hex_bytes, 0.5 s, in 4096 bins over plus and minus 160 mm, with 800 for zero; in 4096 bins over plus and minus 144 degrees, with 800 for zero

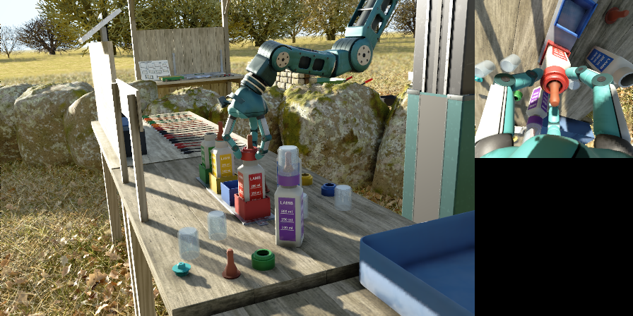R 18 278 1087, -1 100 0, 97 0 26, 41, tips 0 -28 152, 26 15 151, -25 14 152. Base. Camera 1250, -1 26 97, 100 5 0

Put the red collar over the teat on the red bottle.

7FA7FC8087FE7FFAEFD2480080080080C7FF804800800800800800800
